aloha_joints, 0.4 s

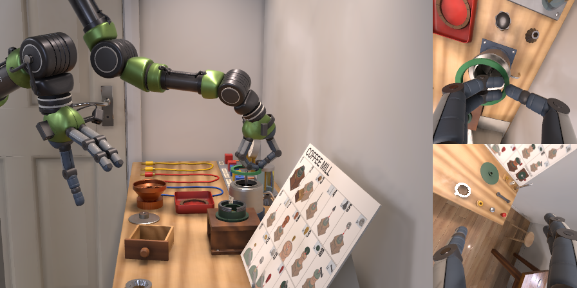R joints 24 -10 122 7 -113 9, 448 -369 254, 59 -25 -77, 64 -45 63, 126, tips 0 -75 146, 12 74 147, -12 74 147. L joints -5 23 62 -27 -55 -135, 664 206 134, 0 0 -100, 87 50 0, 2, tips 0 9 128, 12 -10 131, -12 -10 131. Torso joints 808. Base. Camera 863 -1295 551, -20 95 -22, 98 21 1
[-0.096, 0.410, 1.087, -0.474, -0.952, -2.353, 0.02, 0.000, 0.009, 0.128, 0.012, -0.010, 0.131, -0.012, -0.010, 0.131, 0.417, -0.166, 2.135, 0.114, -1.967, 0.156, 1.00, 0.000, -0.075, 0.146, 0.012, 0.074, 0.147, -0.012, 0.074, 0.147, 0.808, 0.000, 0.000, 0.000]

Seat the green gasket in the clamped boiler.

[-0.095, 0.439, 0.964, -0.508, -0.869, -2.297, 0.00, 0.000, 0.004, 0.125, 0.012, -0.005, 0.128, -0.012, -0.005, 0.127, 0.416, -0.166, 2.135, 0.113, -1.967, 0.156, 1.00, 0.000, -0.075, 0.146, 0.012, 0.074, 0.147, -0.012, 0.074, 0.147, 0.808, 0.000, 0.000, 0.000]
